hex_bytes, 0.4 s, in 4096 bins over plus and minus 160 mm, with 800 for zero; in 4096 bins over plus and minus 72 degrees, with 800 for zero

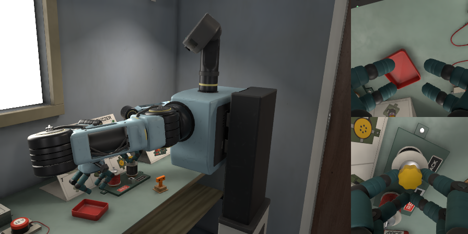R -197 521 1230, 1 100 0, 99 -1 -16, 24, tips 18 -19 130, 19 21 131, -19 6 126, -19 -5 126. L -269 490 871, 0 100 0, -71 -1 -70, 32, tips 19 24 109, 19 -24 109, -19 -24 110, -19 24 109. Base. Camera 622, 1 24 97, 100 -3 0

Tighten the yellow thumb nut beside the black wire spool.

86E75680380A7FADA4EC8800800800800800800800800800800800800800800800800800800B71800800800800800800800800800800800800800800800
